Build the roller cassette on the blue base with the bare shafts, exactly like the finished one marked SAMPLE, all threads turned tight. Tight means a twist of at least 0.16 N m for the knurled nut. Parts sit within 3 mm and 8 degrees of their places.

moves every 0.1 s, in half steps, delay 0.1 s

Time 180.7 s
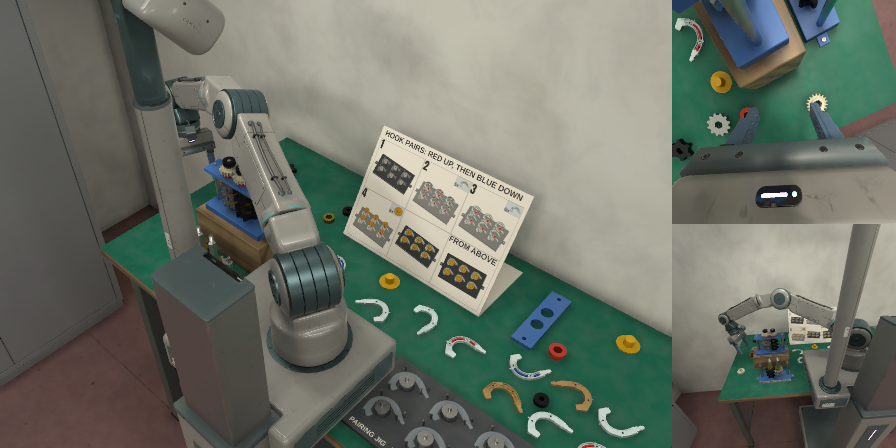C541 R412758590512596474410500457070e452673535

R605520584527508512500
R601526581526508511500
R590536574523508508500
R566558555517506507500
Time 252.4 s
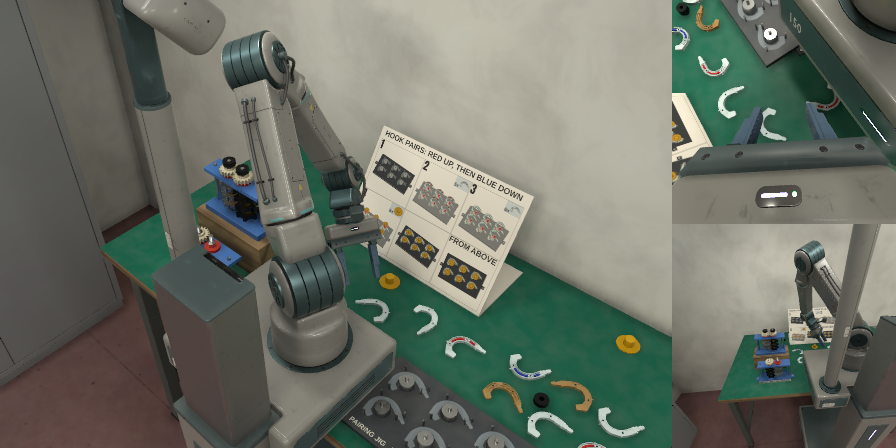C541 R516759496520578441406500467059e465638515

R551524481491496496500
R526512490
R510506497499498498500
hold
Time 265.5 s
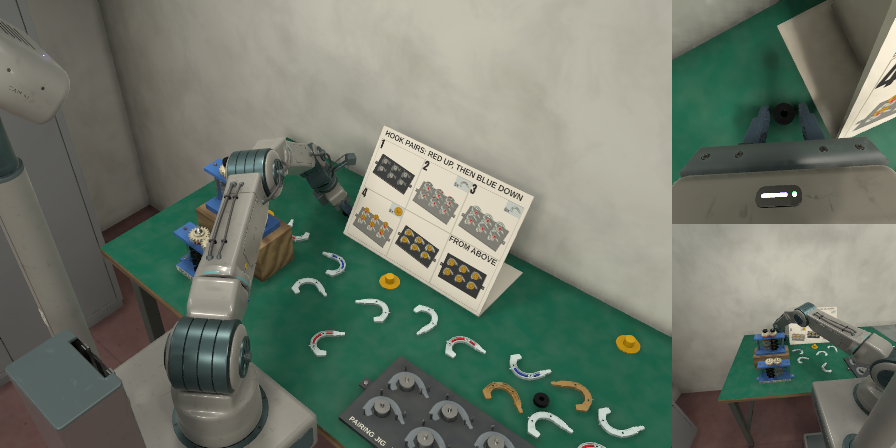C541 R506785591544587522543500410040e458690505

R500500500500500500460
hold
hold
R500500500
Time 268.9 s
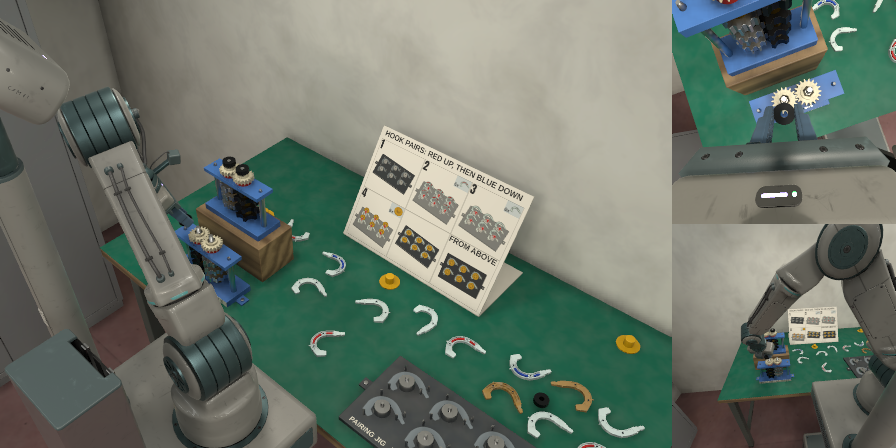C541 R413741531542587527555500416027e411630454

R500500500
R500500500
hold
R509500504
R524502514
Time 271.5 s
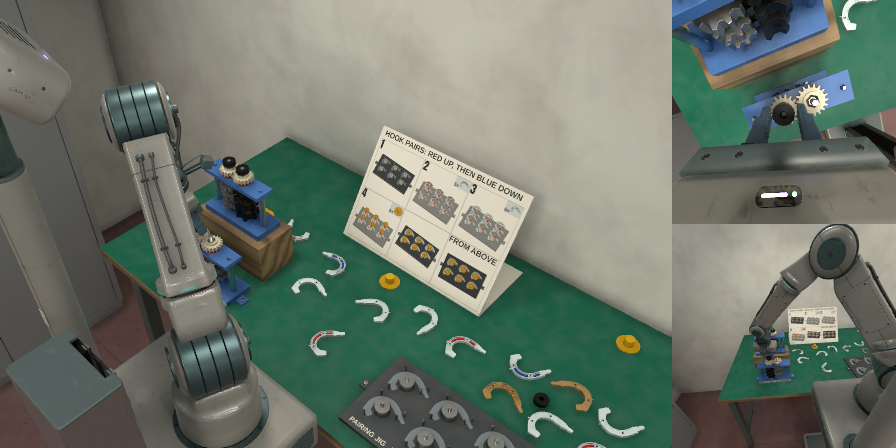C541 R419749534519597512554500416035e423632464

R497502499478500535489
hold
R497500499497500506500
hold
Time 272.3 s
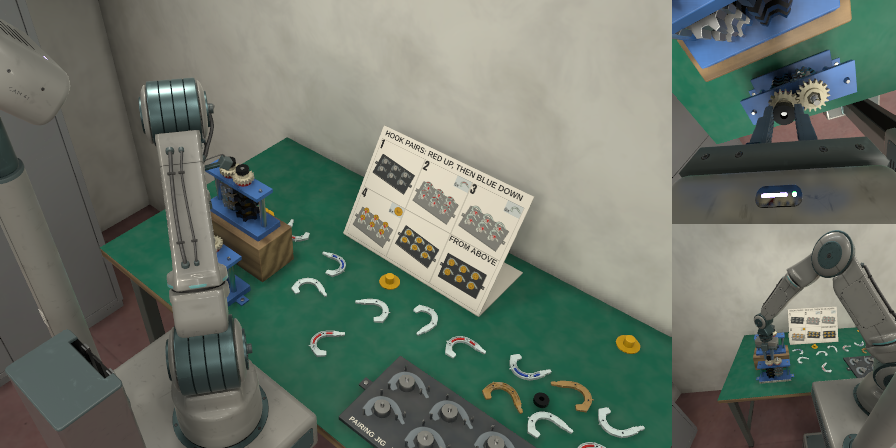C541 R418749534500600500555499416027e436633470

R498500501500554500500
R498500501500586500500
R498500501500608500500
R498500501500620500500
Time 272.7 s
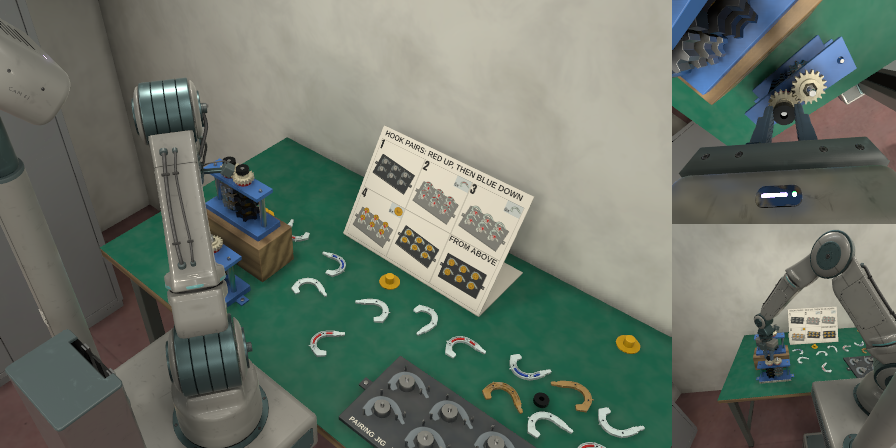C541 R418749534500600499516499401027e433633469

R498500501500622500500e458502491
R498500501500624500500
R498500501500624500500
R499500503500624500500
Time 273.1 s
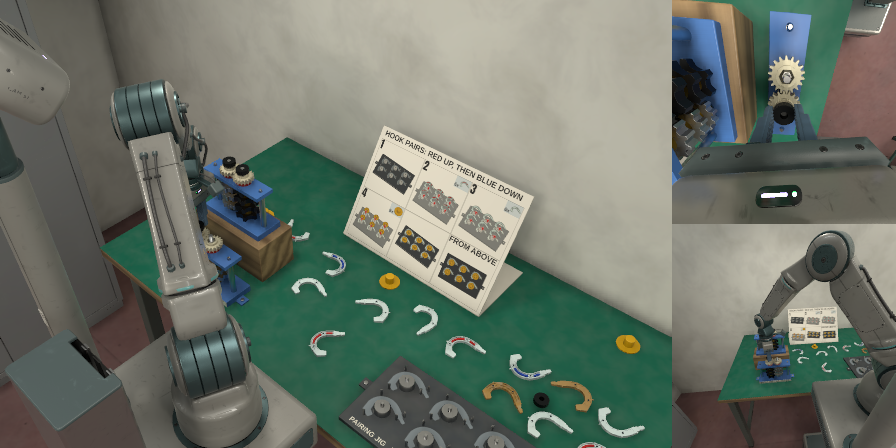C541 R418749534500600500437500422027e426633467

R499500503500622500500e458508491
R499500503500624500500
R499500503500624500500
R499500503500624500500
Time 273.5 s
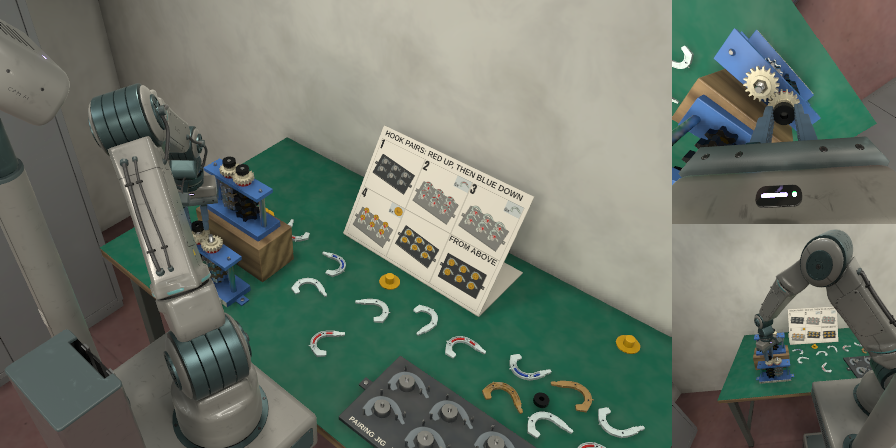C541 R418749534500600499400500494027e418635466

R499500503500622500500e455514493
R501500502500622500500
R501500502500624500500
R501500502500624500500
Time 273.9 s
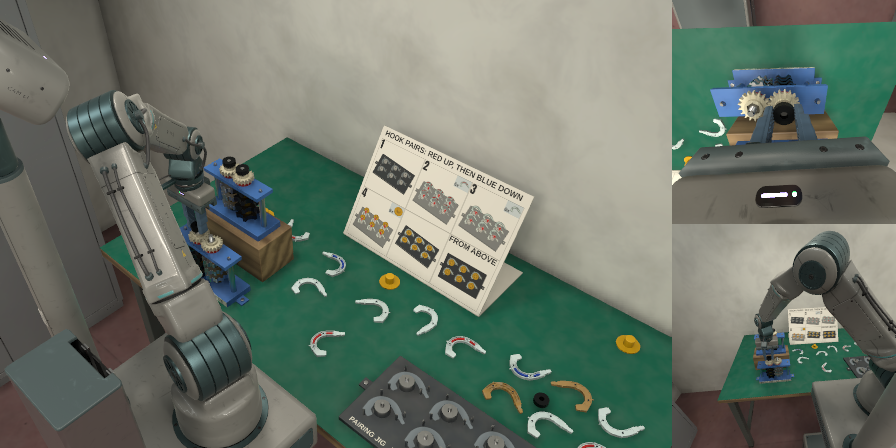C541 R418749534500600500437500577027e408638464

R501500502500624500500e453524494
R501500502500622500500
R501500502499622498500
R501500502499622498500
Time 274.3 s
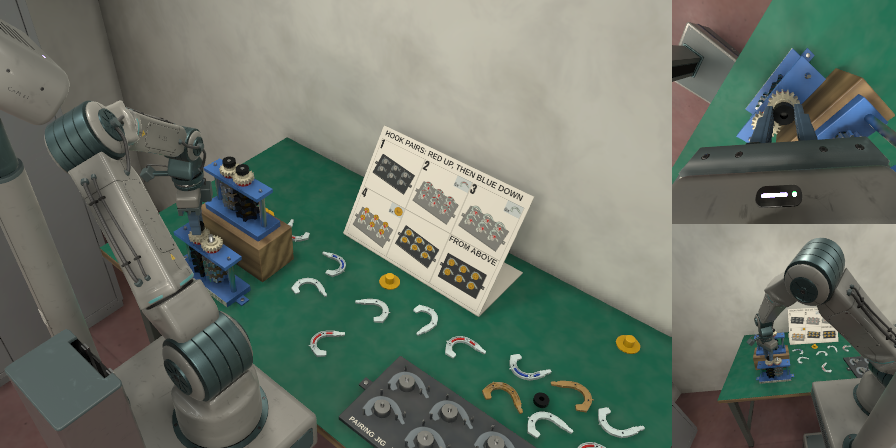C541 R418749534500600500505500600027e402641463

R503500501500622500500e454532495
R503500501500612500500
R503500501500596500500
R503500501500566500500
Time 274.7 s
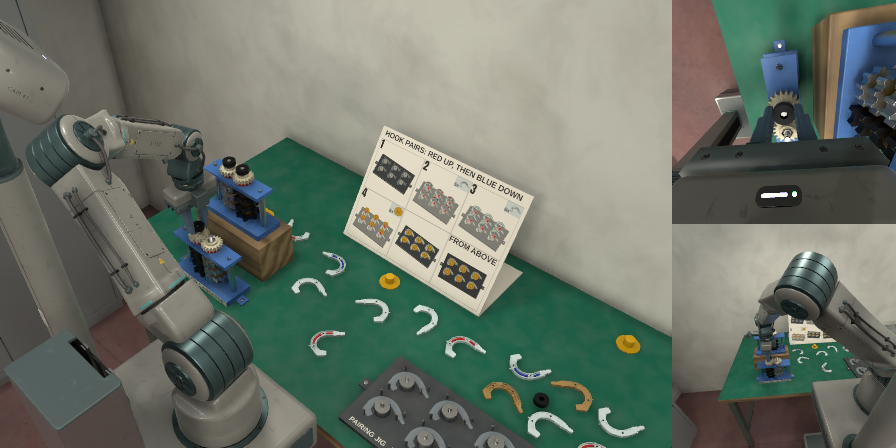C541 R418749534500600500579500561027e392647461

R503500501499540498510
R501500502499518498507
hold
hold
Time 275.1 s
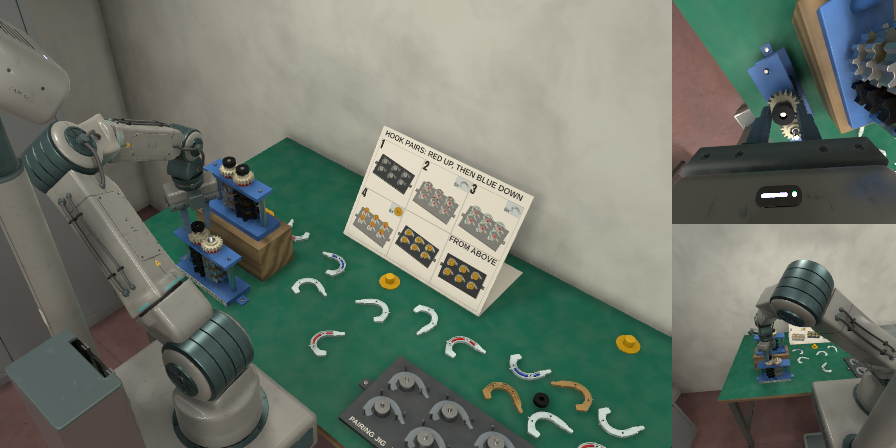C541 R418749534500600500589500545034e390649461

R501500497500496500500
R502500499500472500500
R502500499500444500500
R502500499500410500500e530476504
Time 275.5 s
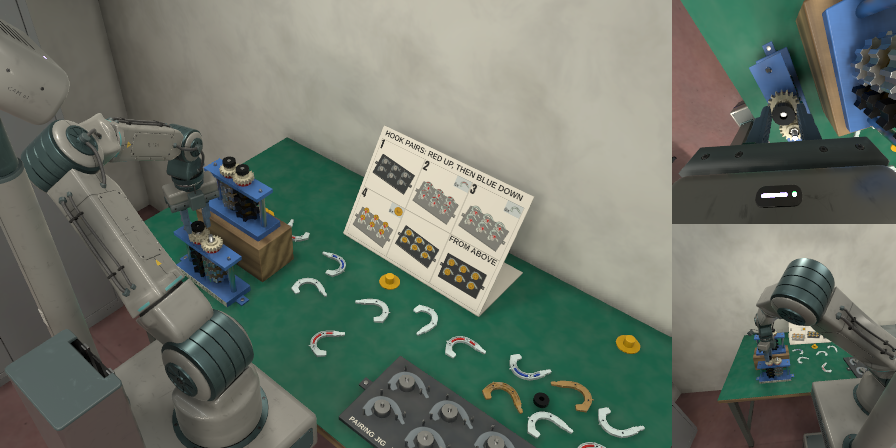C541 R418750534501600500583500555034e391649461

R500500500500386500500
R499498498500372500500
R500498500501370502500e544472506
R502500499500370500500
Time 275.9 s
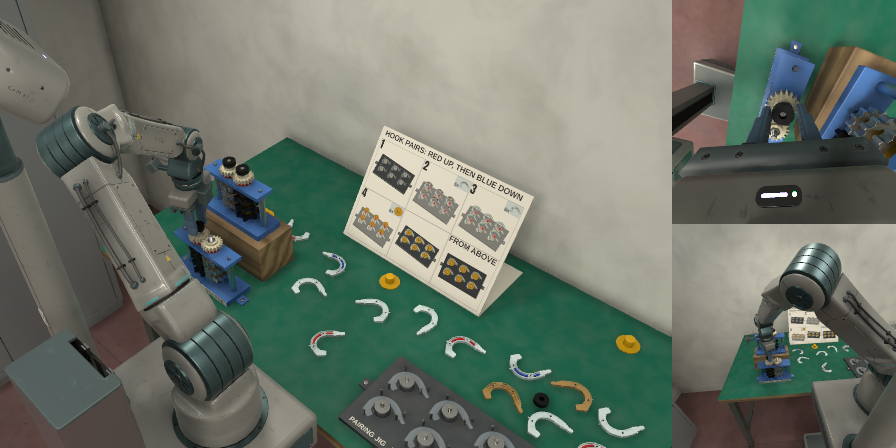C541 R418750534501600500520500598034e398643462

R500500500500370500500
R500498500500370500500
R500498500500370500500
R499500498500370500500e542484509
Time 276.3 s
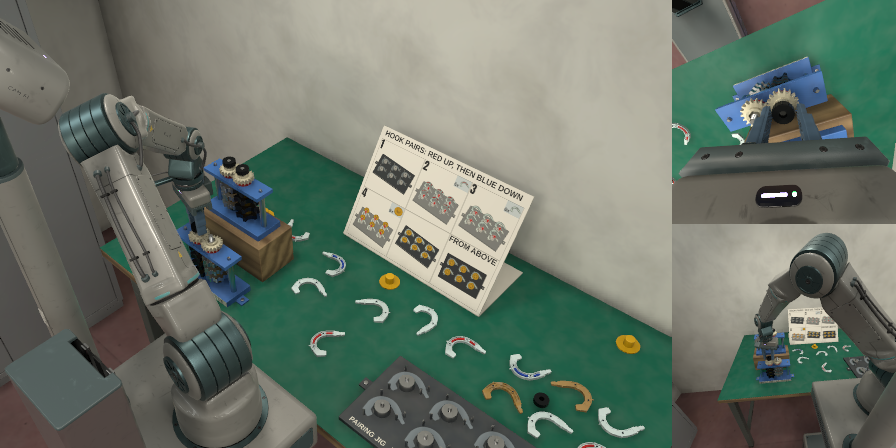C541 R418750534500600500428500569034e410637464

R500500500500370500500
R502500499500370500500
R502498499500370500500
R499500498500370500500e538492507
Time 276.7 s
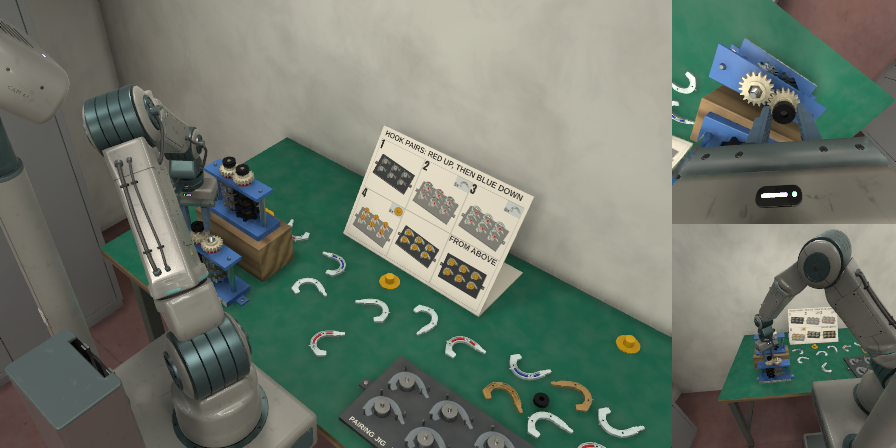C541 R418750534500600500400500498034e416635466

R500500500500370500500
R500500500500370500500
R501498502500370500500
R500500500500370500500
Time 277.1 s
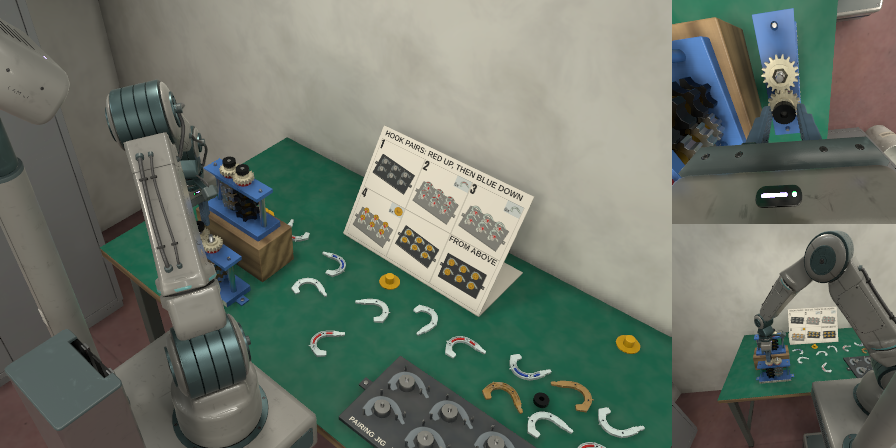C541 R418750534500600500440500420034e424633467

R499500498500374500500e533498507
R501500497500384500500
R499498498500398500500
R500498500500428500500
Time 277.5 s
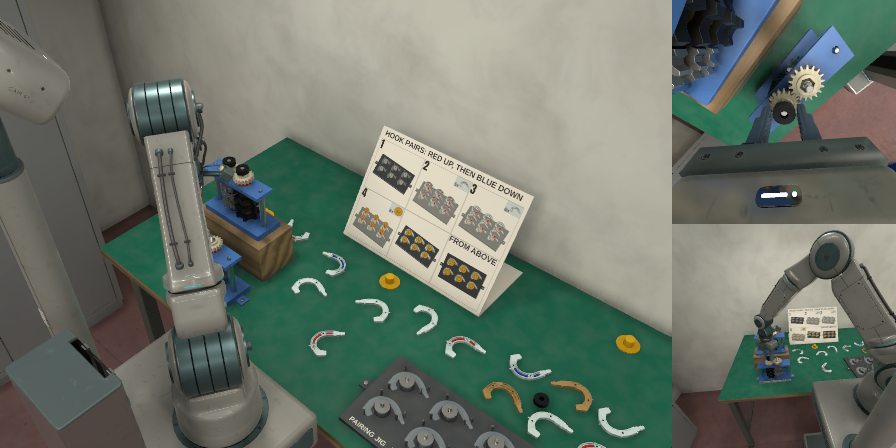C541 R418750534500600500527500404034e433633469

R501500502500458500489
R500500500500482500500
hold
hold
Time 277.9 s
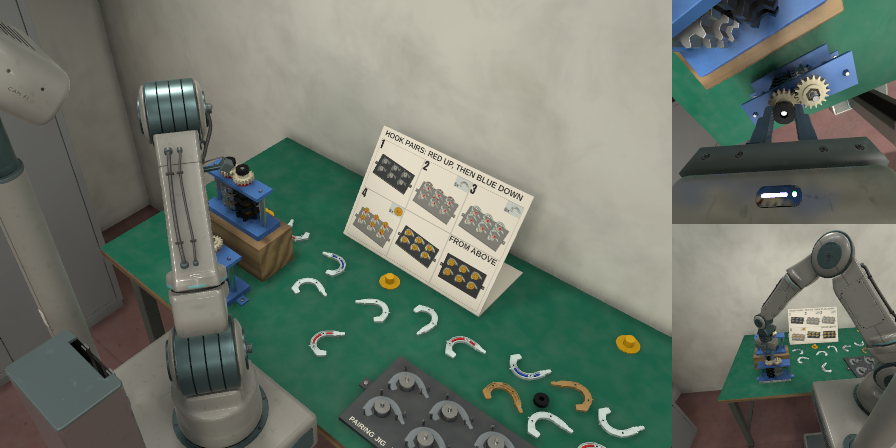C541 R418749534500600499545499411028e435633470

R501500502501502502495
hold
R501500502500500500500
hold
hold
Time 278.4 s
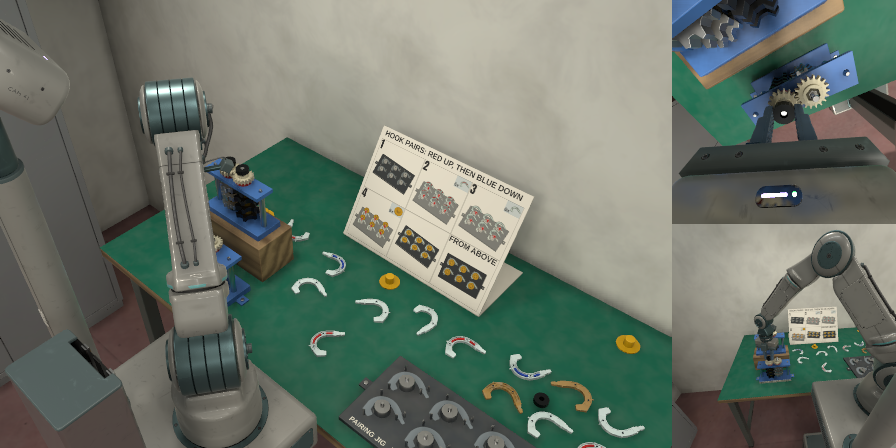C541 R418749534500600499545499411027e435633470

R501500502500528500500
R501500502500560500500
R501500502500594500500e466500491
R501500502500616500500
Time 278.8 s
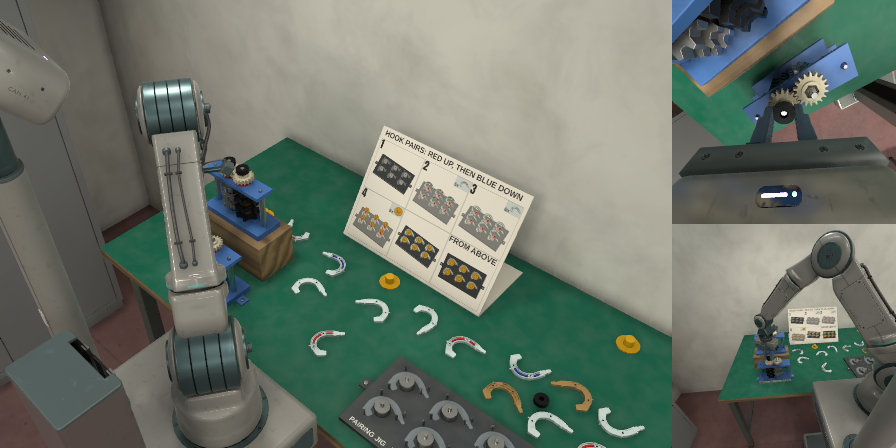C541 R418749534500600499529499404027e434633469

R501500502500628500500
R501500502500632500500
R500500500500632500500
R500500500500632500500e455506493
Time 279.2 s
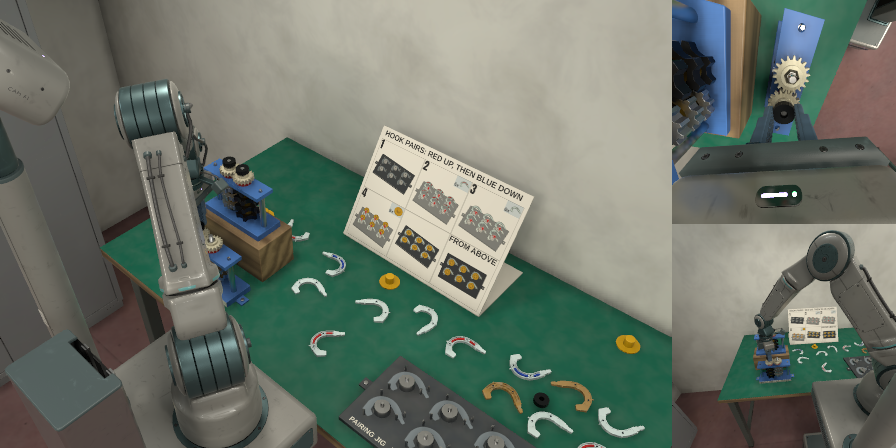C541 R418749534500600500440500420027e425633467

R500500500500632500500
R500502500500630500500
R500502500498630501500
R500502500498630501500e455516493
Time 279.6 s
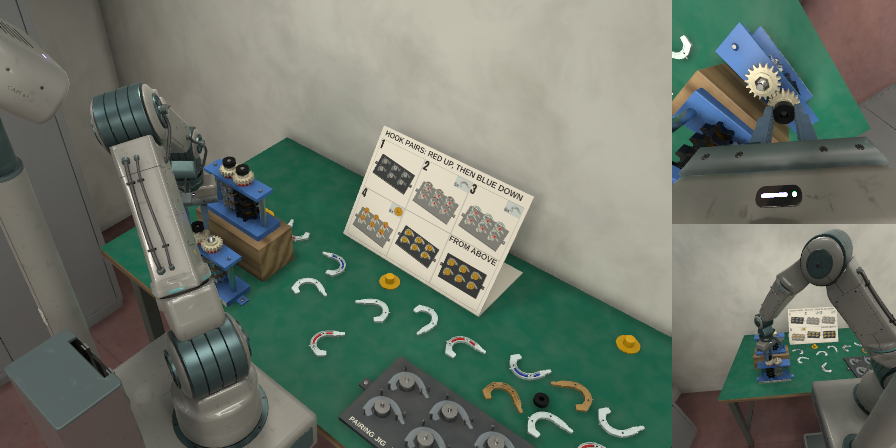C541 R418750534500600500401500487027e418634466

R500502500500630500500
R500502500500630500500
R501502502500630500500
R501502502500630500500e451524493
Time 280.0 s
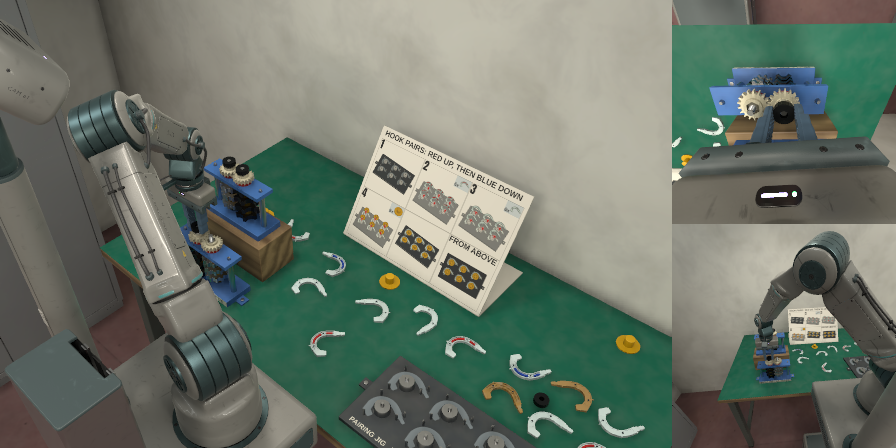C541 R418750534500600500428500569027e410637464

R501502502500630500500
R501502502500630500500
R501502502500630500500
R501502502500628500500e450534496
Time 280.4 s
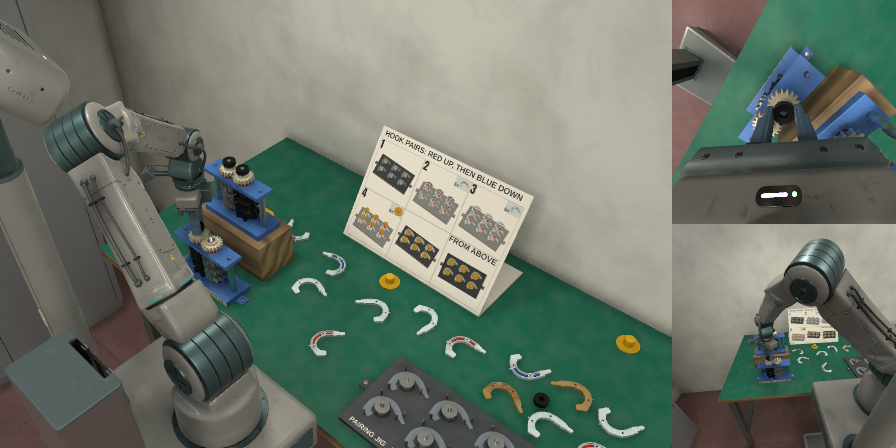C541 R418750534500600500509500600027e400642463

R501502502500618500500
R499502503500602500500
R499502503500572500500
R499502503500544500510
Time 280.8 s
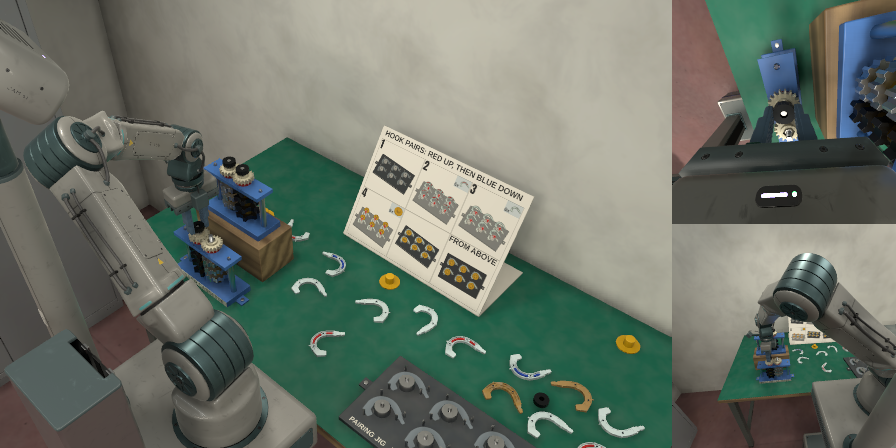C541 R418750534500600500578500562027e392647461

R501502502500520500507
hold
hold
R500498500500494500500
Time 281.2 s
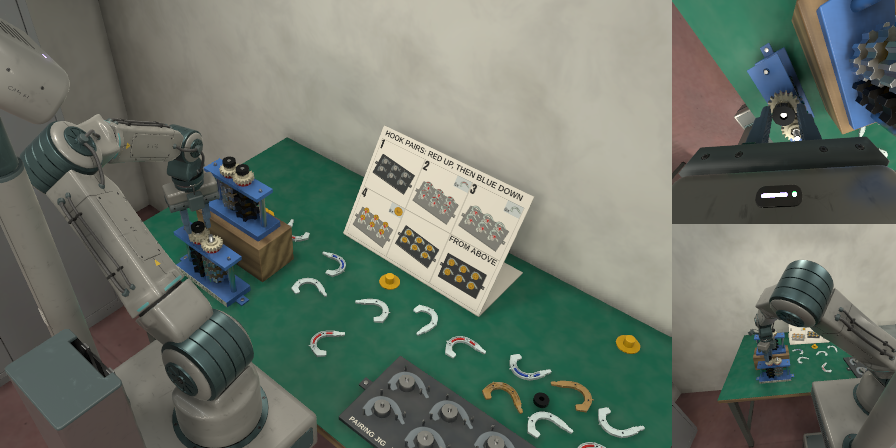C541 R418750534500600500589500545034e390649461

R500500500500472500500
R500500500500444500500
R502500499500410500500e527478503
R500498500500384500500
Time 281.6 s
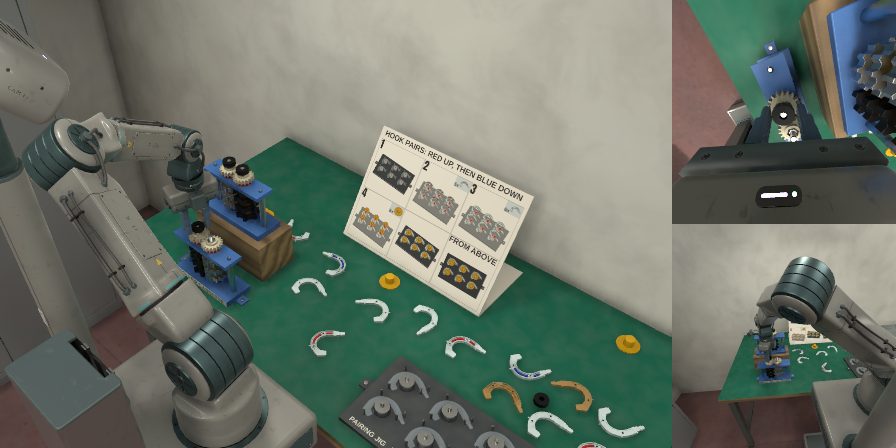C541 R418750534500600500580500560034e392647462

R500498500500372500500
R500500500500370500500
R502500499500370500500e545476507
R500500500500370500500
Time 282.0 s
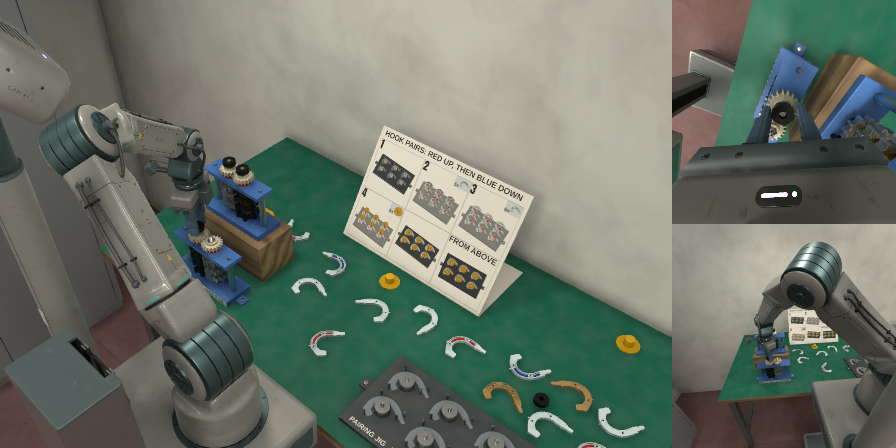C541 R418750534500600500509500600034e400642463

R499498498500370500500
R500498500500370500500
R502500499500370500500e541484507
R500500500500370500500
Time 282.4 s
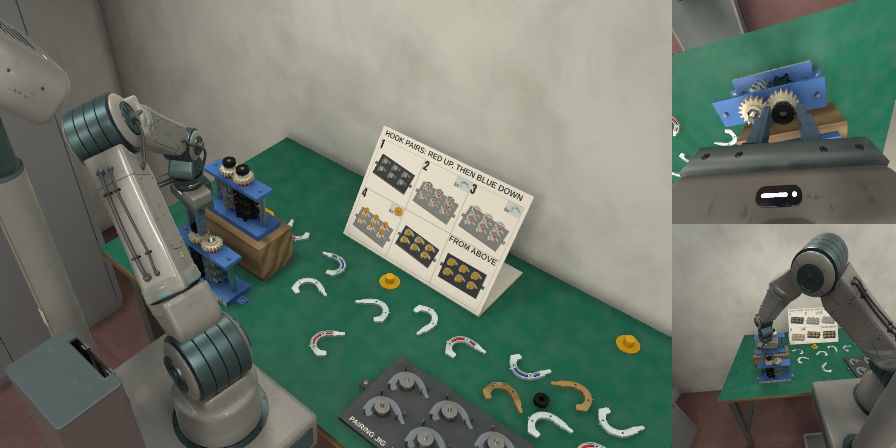C541 R418750534500600500428500569034e410637464

R499500498500370500500
R500498500500370500500
R502498499500372500500
R500500500500372500500e537494509
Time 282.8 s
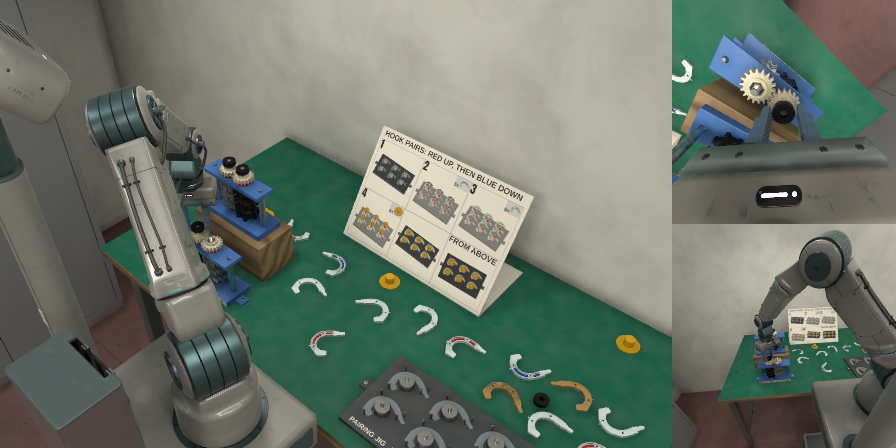C541 R418750534500600500403500475034e421634466

R500500500500370500500
R500500500500370500500
R502500499500370500500
R502500499500372500500e536498508
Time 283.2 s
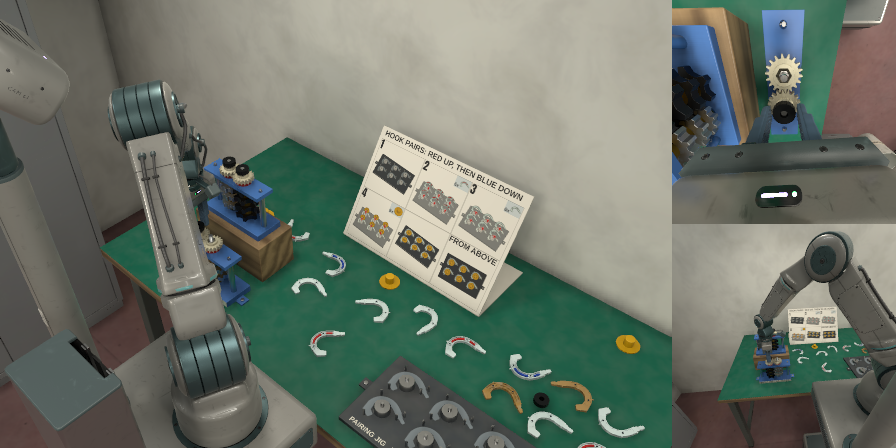C541 R418750534500600500449500414034e426633468

R499500498500382500500
R497498499500398500500
R500498500500430500500
R502500499500458500489
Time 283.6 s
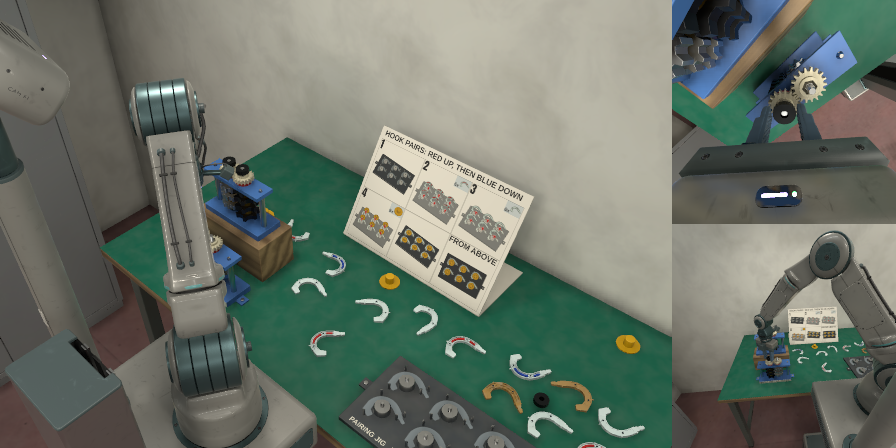C541 R418750534500600500527500404034e433633469

R500500500500482500500
hold
hold
R501500502501500502495
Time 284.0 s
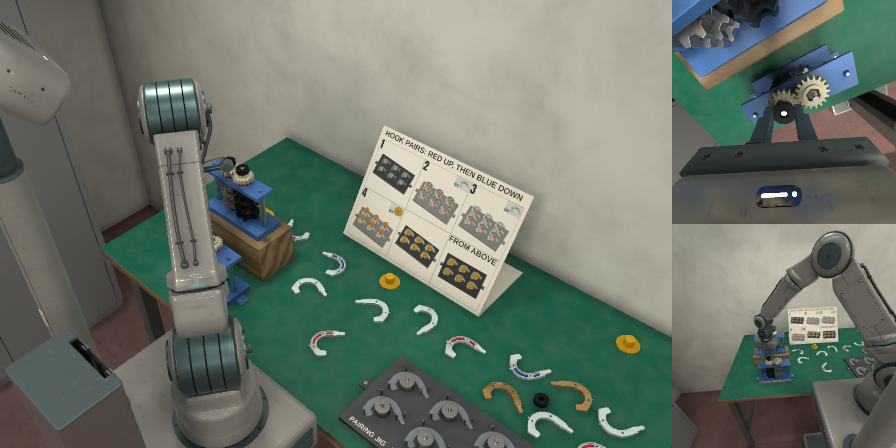C541 R418750534501600500545499411028e435633470

hold
hold
R501500502500530500500
R501500502500560500500
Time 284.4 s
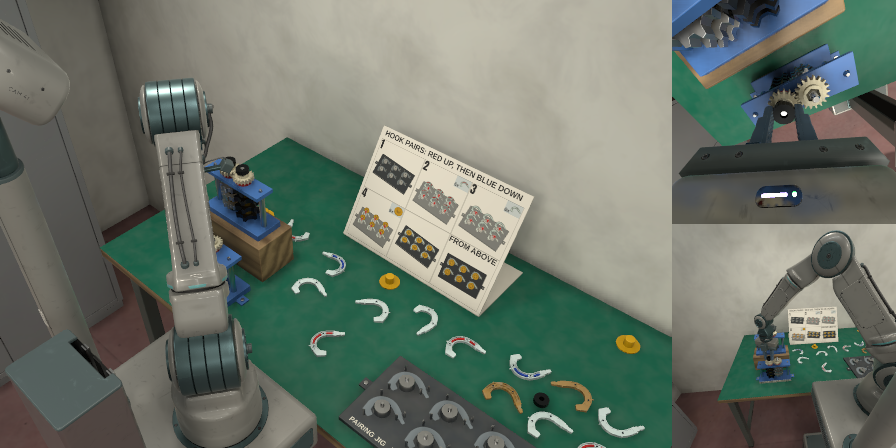C541 R418750534500600500541500409028e435633470

R501502502500594500500e464500492
R500502500500616500500
R500502500499630498500
R500502500499632498500
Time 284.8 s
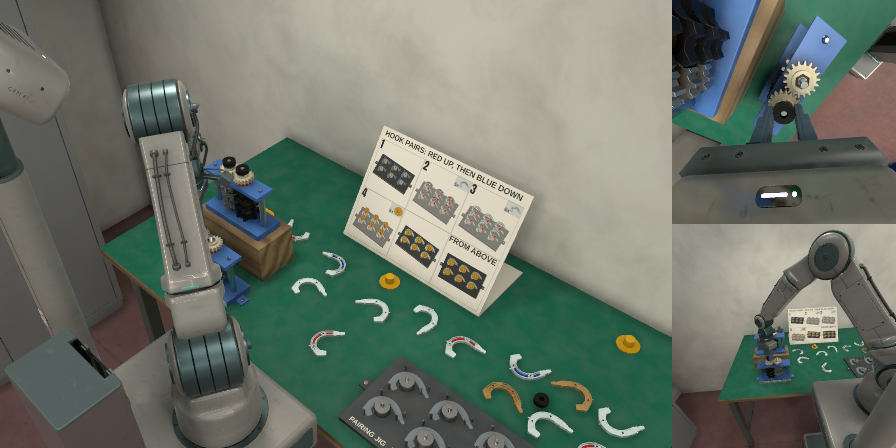C541 R418750534500600500480500402028e430633468

R500502500500630500500
R501502502500630500500
R501502502500630500500e454510491
R501502502500632500500
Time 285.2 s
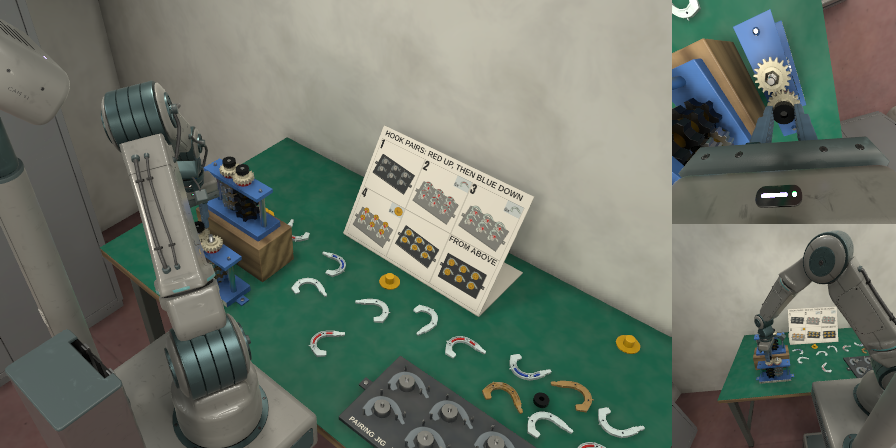C541 R418750534500600500411500455027e423634467

R500502500500630500500
R500502500500630500500
R500502500500630500500e451516493
R500502500500630500500
